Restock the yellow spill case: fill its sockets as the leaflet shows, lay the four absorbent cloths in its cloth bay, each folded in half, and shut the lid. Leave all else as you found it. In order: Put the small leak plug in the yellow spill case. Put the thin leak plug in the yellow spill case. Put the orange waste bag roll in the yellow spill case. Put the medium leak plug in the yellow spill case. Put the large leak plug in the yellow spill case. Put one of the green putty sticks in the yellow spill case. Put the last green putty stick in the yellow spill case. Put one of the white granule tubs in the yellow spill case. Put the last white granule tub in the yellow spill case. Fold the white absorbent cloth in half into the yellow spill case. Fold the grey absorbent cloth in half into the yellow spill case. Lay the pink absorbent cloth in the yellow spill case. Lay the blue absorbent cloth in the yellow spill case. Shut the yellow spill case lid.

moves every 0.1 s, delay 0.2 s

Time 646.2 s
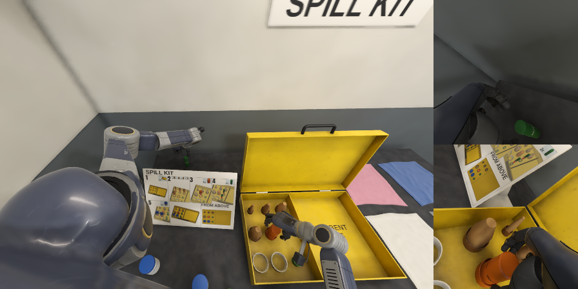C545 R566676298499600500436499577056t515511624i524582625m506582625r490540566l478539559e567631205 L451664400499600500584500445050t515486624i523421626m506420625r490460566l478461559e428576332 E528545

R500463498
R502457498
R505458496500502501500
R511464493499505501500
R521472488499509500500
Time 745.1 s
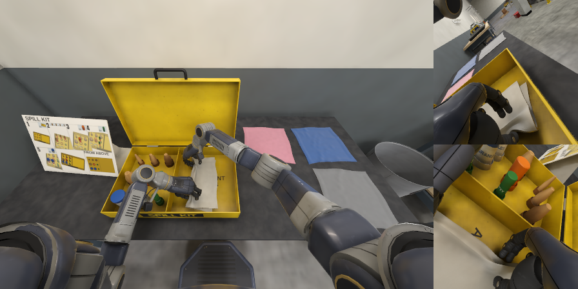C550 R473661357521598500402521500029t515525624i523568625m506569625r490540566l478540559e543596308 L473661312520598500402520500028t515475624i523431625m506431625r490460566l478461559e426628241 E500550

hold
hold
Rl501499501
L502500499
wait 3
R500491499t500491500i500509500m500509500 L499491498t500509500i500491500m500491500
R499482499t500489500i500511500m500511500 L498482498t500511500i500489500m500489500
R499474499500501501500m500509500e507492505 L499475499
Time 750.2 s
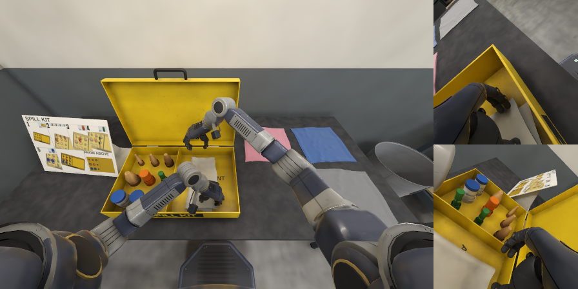C550 R480626357500600500400500501050t515514624i523579625m506579625r490540566l479539560e560594309 L493664308476597500403476500050t515486624i524421625m506421625r490460566l478461559e420622267 E500550

L498501495
L498501495
L497500494i501499500
L497500494
L497501495m501500500
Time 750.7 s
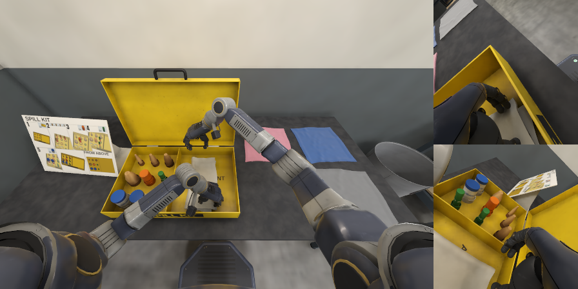C550 R480626357500600500400500501050t515514624i523579625m506579625r490540566l479539560e560594309 L492664307476597500403476500050t515486624i523421625m506421625r490460566l478461559e419623265 E500550

L498501495
L498501494
L498501494
L498500495
hold
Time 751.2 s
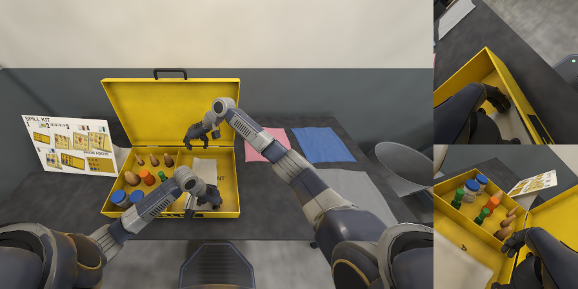C550 R480626357500600500400500501050t515514624i523579625m506579625r490540566l479539560e560594309 L490664304476597500403476500050t515486624i524421625m507421625r490460566l478461559e418623261 E500550

Lm499499501
hold
Li500499500
hold
L500501500
L500502502
L501501504i500499501m500499500
L501501504
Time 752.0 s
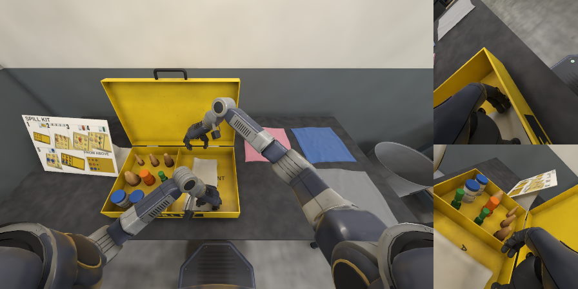C550 R480626357500600500400500501050t515514624i523579625m506579625r490540566l479539560e560594310 L490664304476597500403476500050t515486624i524421625m506421626r490460566l478461559e418623261 E500550

L501502504
L500502504m500498500
L500502504
L500501505i499498500
L500501504
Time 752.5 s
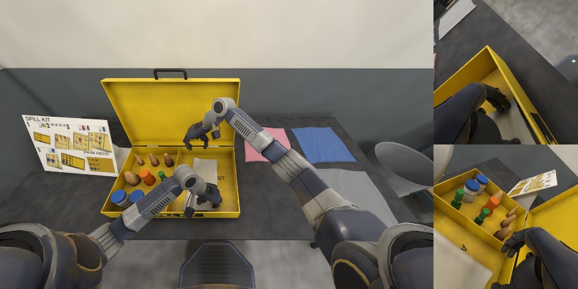C550 R480626357500600500400500501050t515514624i523579625m506579625r490540566l479539560e560594310 L491664306476597500403476501050t515486624i524422626m506421625r490460566l478461559e419623263 E500550

Li499497499
hold
hold
L500499500
L500490500i501498501m500499501
L500478500
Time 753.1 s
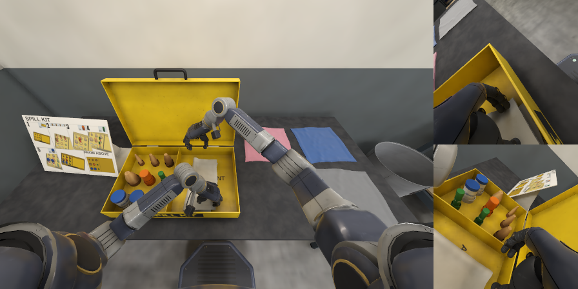C550 R480626357500600500400500501050t515514624i523579625m506579625r490540566l479539560e560594310 L491664307476597500403476501051t515486624i523420625m506420625r490460566l478461559e419623264 E500550

L497466501501500497500i501501500m500501500
L493459502500500494500i500502500
L489457504500500492500
L486458505500500491500i500501500
L485458506500500490500
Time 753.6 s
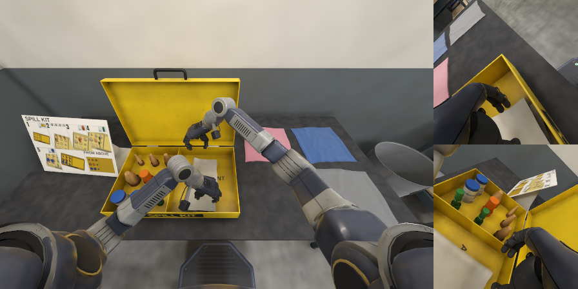C550 R480626357500600500400500501050t515514624i523579625m506579625r490540566l479539560e560594309 L489648308482598500402482500051t515486624i524420625m506420625r490460566l478461559e416620267 E500550

L486460506500500490500
L490469505500500493500
L494480503500500495500
L497490501
hold
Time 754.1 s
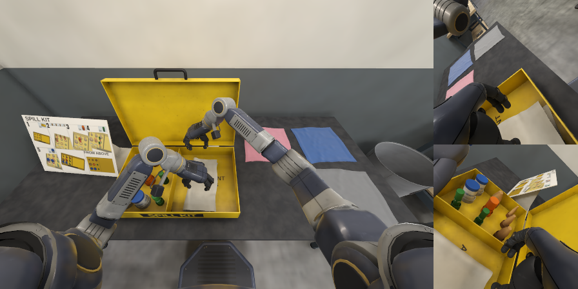C550 R480626357500600500400500501050t515514624i523579625m506579625r490540566l479539560e560594309 L483628312498600501400498500050t515486624i524421625m506420625r490460566l478461559e412617269 E500550

hold
L501500499
hold
B500496500
B499490500
B498482500
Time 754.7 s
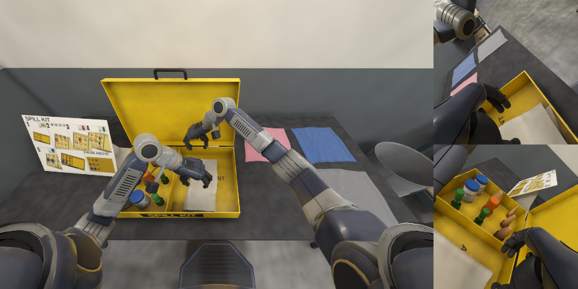C550 R480626357501600500400501501050t515514624i523579625m506579625r490540566l479539560e561594309 L482627312500600501400500500050t515486624i524421625m506420625r490460566l478461559e412617269 E500550

R504499498500500501500 B497475500
B496468500
B495461500
B494455501
R501499499 B494451501
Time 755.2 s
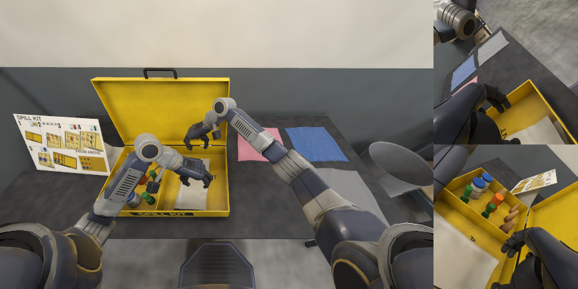C550 R480626357500600500400500500050t515514624i523579625m506579625r490540566l479539560e561595309 L483627312500600501400500500050t515486624i524421625m506420625r490460566l478461559e412617269 E500550

B493446500
B493441500
B492437500
B492435500
B492432501
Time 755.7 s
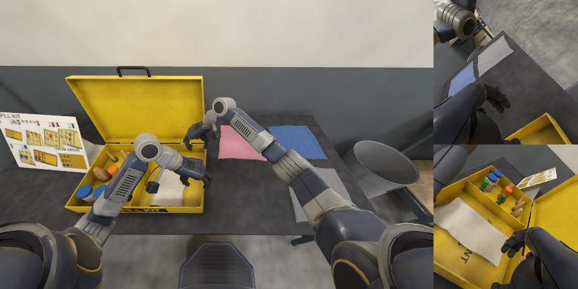C550 R480626357500600500400500500050t515514624i523579625m506579625r490540566l479539560e561594309 L482627312500600501400500500050t515486624i524421625m506420625r490460566l478461559e412617269 E500550

B492431501
B491430500
B491431500
B492432501
B492433501
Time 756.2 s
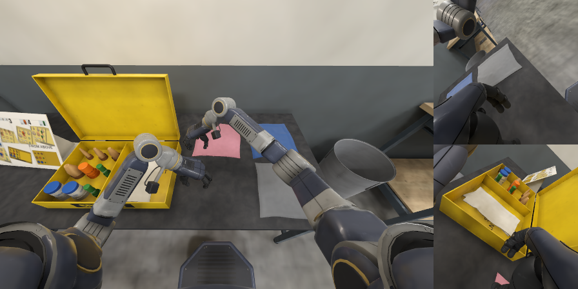C550 R480626357500600500400500500050t515514624i523579625m506579625r490540566l479539560e560594309 L482627312500600501400500500050t515486624i524421625m506420625r490460566l478461559e411617269 E500550

B492436500
B493439500
B493443500
B493448500
B494453500
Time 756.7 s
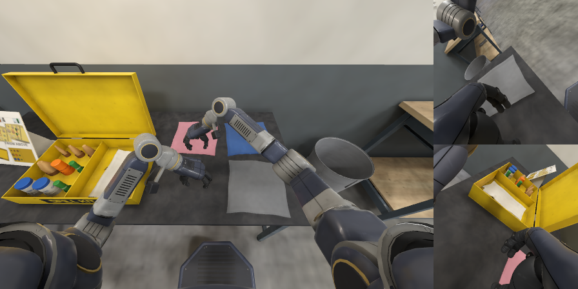C550 R479626357500600500400500500050t515514624i523579625m506579625r490540566l479539560e560594309 L482627312500600501400500500050t515486624i524421625m506420625r490460566l478461559e411617269 E500550

B495458501
B496465501
B497472500
B497478500
B498485500
